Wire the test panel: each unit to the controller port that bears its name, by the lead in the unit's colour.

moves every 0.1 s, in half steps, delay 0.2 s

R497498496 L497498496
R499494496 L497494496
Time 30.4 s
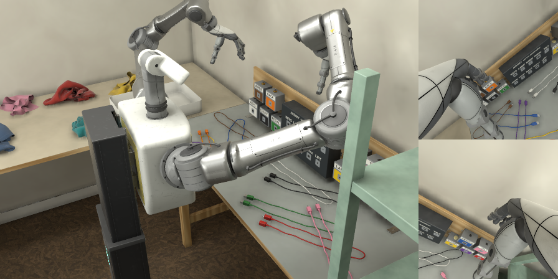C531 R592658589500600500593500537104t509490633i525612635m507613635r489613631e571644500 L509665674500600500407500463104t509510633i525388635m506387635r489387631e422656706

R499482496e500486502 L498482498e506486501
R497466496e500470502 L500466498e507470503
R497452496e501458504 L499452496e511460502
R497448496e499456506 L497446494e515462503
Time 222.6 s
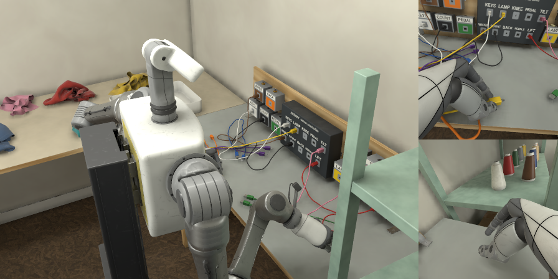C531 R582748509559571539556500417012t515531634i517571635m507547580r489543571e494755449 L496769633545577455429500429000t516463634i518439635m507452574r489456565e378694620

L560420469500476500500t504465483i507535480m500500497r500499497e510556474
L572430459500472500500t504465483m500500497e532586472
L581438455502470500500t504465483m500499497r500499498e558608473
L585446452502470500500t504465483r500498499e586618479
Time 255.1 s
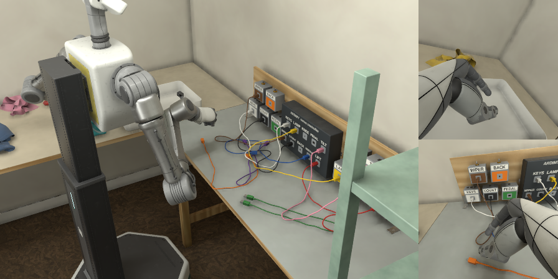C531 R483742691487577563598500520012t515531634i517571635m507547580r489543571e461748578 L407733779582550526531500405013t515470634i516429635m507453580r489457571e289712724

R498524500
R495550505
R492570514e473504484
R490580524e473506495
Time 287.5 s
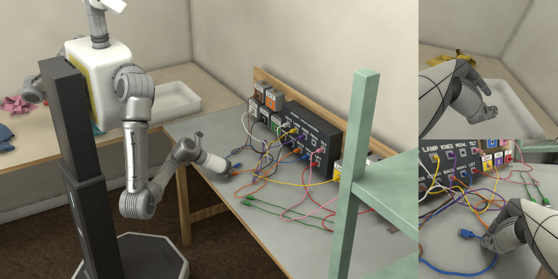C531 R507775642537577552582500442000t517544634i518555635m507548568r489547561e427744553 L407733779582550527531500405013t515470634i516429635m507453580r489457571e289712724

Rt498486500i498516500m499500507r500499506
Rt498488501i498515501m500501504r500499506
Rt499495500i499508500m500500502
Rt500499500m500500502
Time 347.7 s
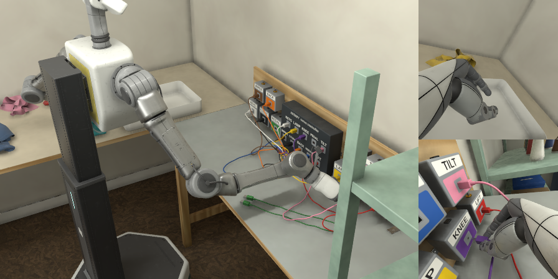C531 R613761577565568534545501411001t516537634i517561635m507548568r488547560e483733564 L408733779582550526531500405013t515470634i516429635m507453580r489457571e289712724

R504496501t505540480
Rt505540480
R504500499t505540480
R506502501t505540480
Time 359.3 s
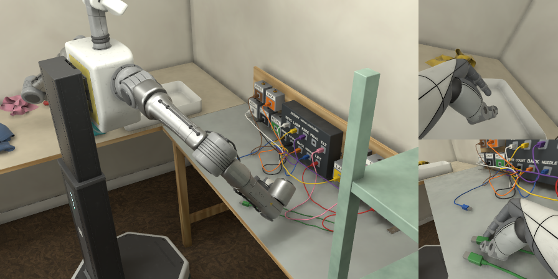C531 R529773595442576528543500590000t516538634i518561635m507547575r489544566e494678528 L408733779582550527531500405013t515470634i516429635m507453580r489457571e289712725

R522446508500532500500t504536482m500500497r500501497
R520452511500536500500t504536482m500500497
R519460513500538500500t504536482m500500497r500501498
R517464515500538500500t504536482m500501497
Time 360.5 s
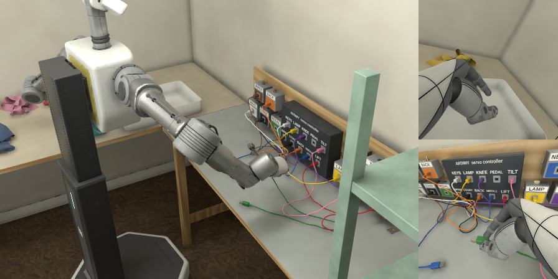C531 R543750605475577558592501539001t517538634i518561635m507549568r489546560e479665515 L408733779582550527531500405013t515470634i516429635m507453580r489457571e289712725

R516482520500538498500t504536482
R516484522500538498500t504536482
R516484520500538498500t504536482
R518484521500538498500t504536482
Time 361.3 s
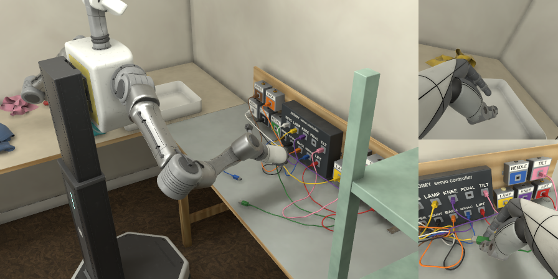C531 R552743613510578562599501483001t517538634i518561635m507549568r489546560e468695517 L408733779582550527531500405013t515470634i516429635m507453580r489457571e289712725

R520488523498538500500t504536482e525560548
R520488523498536500500t504536482e532552555
R522490522500536500500t504536482e535554561
R524492522500538500500t504536482e538554566
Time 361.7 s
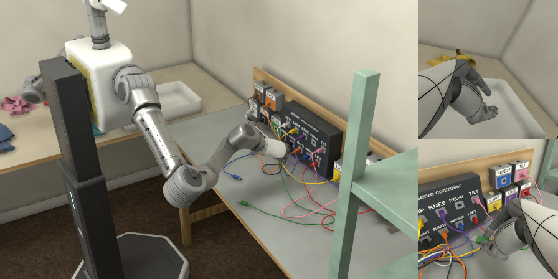C531 R558741617527578557590500457001t517538634i518561635m507549568r489546560e473709527 L408733779582550527531500405013t515470634i516429635m507453580r489457571e289712724

R524492522498538500500t504536482
R525492524498538500500t504536482
R527494524498536500500t504536482
R529492523498536500500t504536482
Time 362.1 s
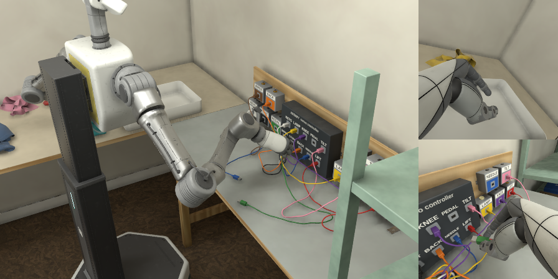C531 R564739621541578547575500434001t517538634i518561635m507549568r489546560e481720543 L408733779582550527531500405013t515470634i516429635m507453580r489457571e289712724

R530494523498538500500t504536482e543526584
R532496523500538500500t504536482e544518586
R535498524500532500500t504536482
R537500524498526500500t504536482
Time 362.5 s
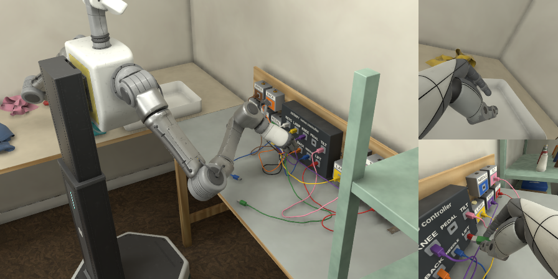C531 R571738626552578534554500416001t517538634i518561635m507549568r489546560e490726560 L408733779582550527531500405013t515470634i516429635m507453580r489457571e289712724

R534502522498516500500t504536482
R531504517t504536482
R520502509t504536482
Rt504536482
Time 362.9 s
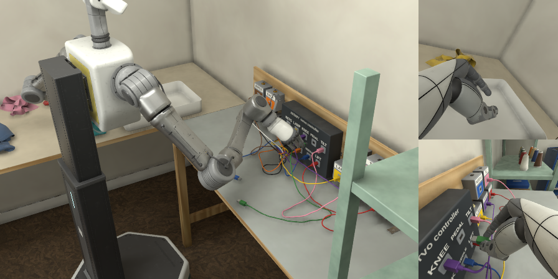C531 R579739631557579524540500408001t517538634i518561635m507549568r489546560e496727573 L408733779582550527531500405013t515470634i516429635m507453580r489457571e289712724

Rt504536482
Rt504536482
Rt504536482
Rt504536482
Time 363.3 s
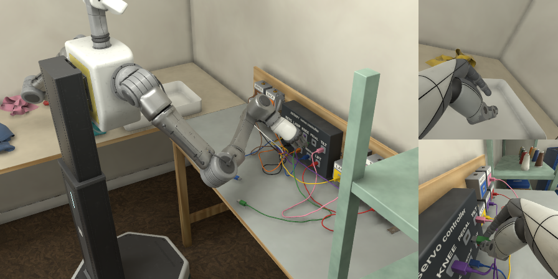C531 R580739632557579525540500408001t517538634i518561635m507549568r489546560e496726573 L408733779582550527531500405013t515470634i516429635m507453580r489457571e289711724

R500500498t504536482
Rt504536482
Rt504536482
Rt504536482
Rt504536482
Rt504536482
R502498498500502500500t504536483
R508498501498504498500t504536483
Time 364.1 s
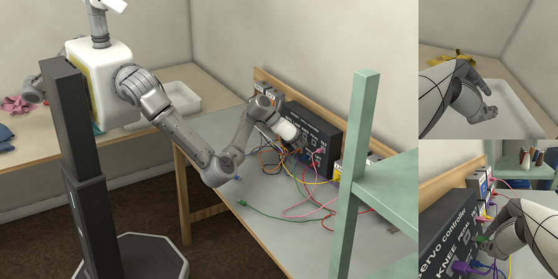C531 R581739631557579525540500408001t517538634i518561635m507549568r489546560e496726573 L408733779582550527531500405013t515470634i516429635m507453580r489457571e289712724

R513498504496506499500t504536482
R511498504t504536482
R507498503t504536482e509492503
R502498502t504536482
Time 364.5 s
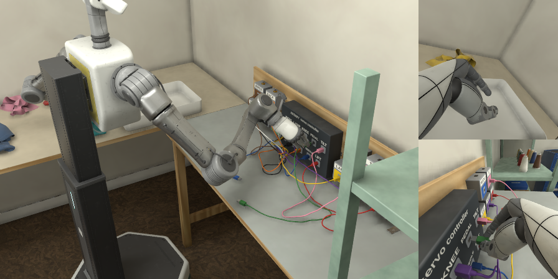C531 R583739632558579521537498407001t516538634i518561635m507549568r489546560e497726576 L408733779582550527531500405013t515470634i516429635m507453580r489457571e289712724

R502498500t504536482
R502500500t503536482
R504500499t503536482
R506500501t503536483
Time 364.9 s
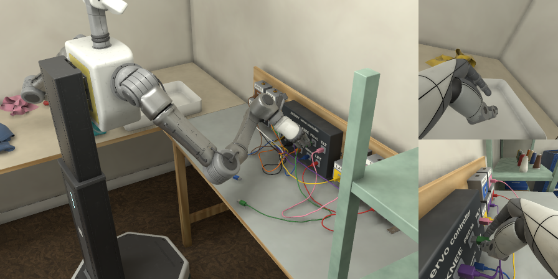C531 R584739633558579521537498407001t516538634i518561635m507549568r489546560e498725576 L407733779582550527531500405013t515470634i516429635m507453580r489457571e289711724

R506498501t503536483
Rt503536482
Rt503536482
Rt503536482
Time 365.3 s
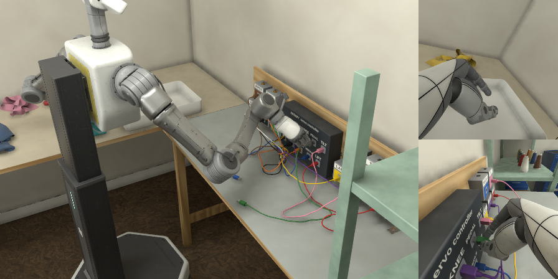C531 R585739633558579521537498407001t516538634i518561635m507549568r489546560e499725577 L407733779582550527531500405013t515470634i516429635m507453580r489457571e289711724

Rt503536482
R504500501t504537481i508464479
R511502504t504537481
R513502506t504537482
R509500506t504537482i508464479
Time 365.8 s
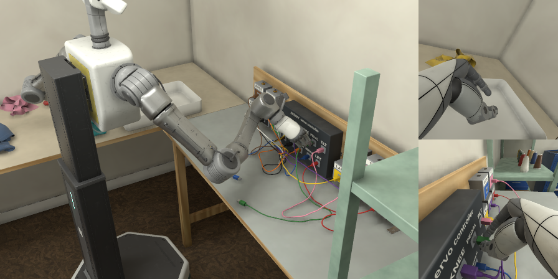C531 R585739633558579521537498407001t517538633i517561635m507549568r489546560e499725578 L407733779582550527531500405013t515470634i516429635m507453580r489457571e289711724

R509502506t504537482
R513504504t504537482
R513502502t504537482
R511500504t504537482
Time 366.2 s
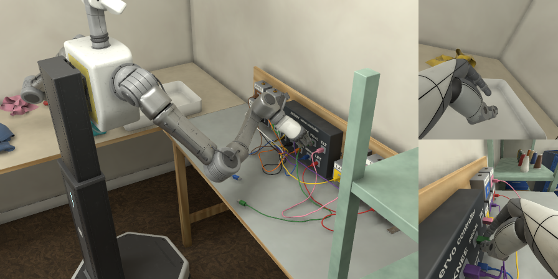C531 R586740634558579521537498407001t517538633i517561635m507549568r489546560e500725579 L407733779582550527531500405013t515470634i516429635m507453580r489457571e289712724

R511500506t504537482
R511502506t504537482
R511502504t505537482
R502500500t505537482
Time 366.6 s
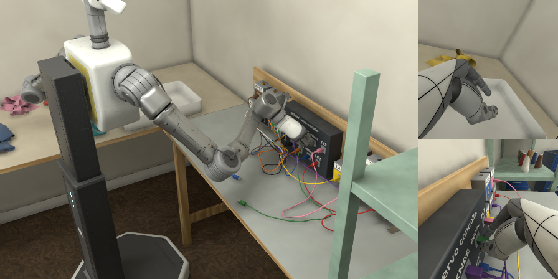C531 R587739634558579521537498407001t517538633i517561635m507549568r489546560e500724579 L407733779582550527531500405013t515470634i516429635m507453580r489457571e289712724

R497498496t505537482
Rt505537482
Rt505537482
R500498498t505537482
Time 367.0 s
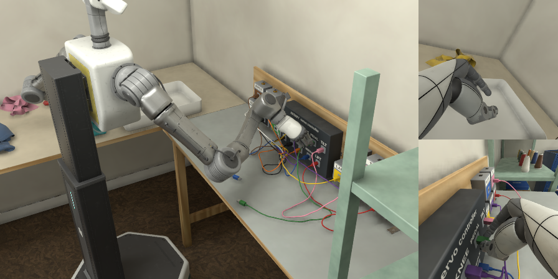C531 R586739634558579521537498407001t517538633i517561635m507549568r489546560e499725579 L408733779582550527531500405013t515470634i516429635m507453580r489457571e289712724

Rt505537482
Rt502524491i504477490
Rt501504499i501496499
R502498500t500499500i499500500
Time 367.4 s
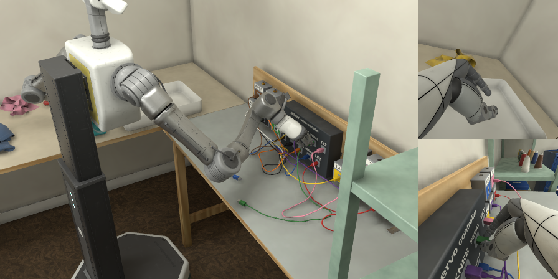C531 R586739634558579521537498407001t516538634i518561635m507549568r489546560e499725578 L408733779582550527531500405013t515470634i516429635m507453580r489457571e289711724

Ri498500500
Rt500500499i499500499
Rt500500499i500500499
R491492495t500497499i500503499
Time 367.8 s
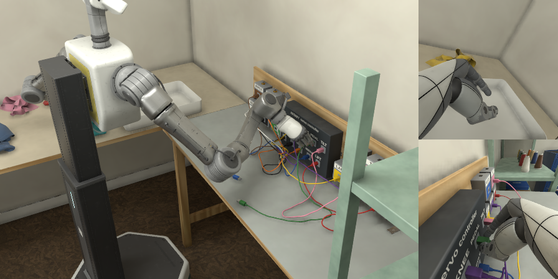C531 R587739634558579521537498407005t516535634i517563636m507549568r489546560e500725579 L408733779582550527531500405013t515470634i516429635m507453580r489457571e289711724

R473476486t499494500i499508499m500500502r500498504e497498480
R455464475500494500500t499495501i499508500m500499508r500499506e489496459
R447466467500480500500t499498501i499504500m500499505r500499507e476496431
R449476462500468500500i500500501m500499507r500499506e466492411
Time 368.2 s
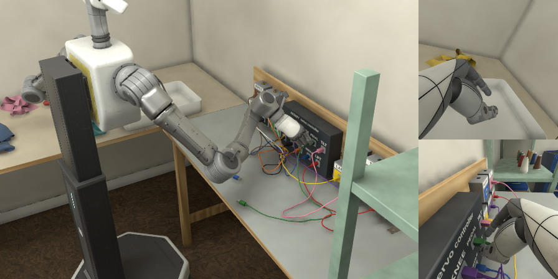C531 R582735632558579522539498408013t515530633i516570635m507548571r489545564e498724574 L408733779582550526531500405013t515470634i516429635m507453580r489457571e289711724

R452484460502462500500m499500506r500499505e458484400
R457490461502462500500r500499503e454476399
R457494463500462500500e450470401
R459496463500462500500m500500501e448464403
